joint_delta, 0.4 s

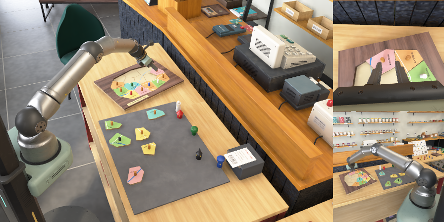R joints 4 65 12 54 -49 36 -119, 854 -50 69, 54 -29 -79, -48 -88 0, 30. Torso joints 504. Base. Camera -535 -923 1134, 66 37 -65, 50 -87 1

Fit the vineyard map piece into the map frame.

R456365419736506509715500 B500500500
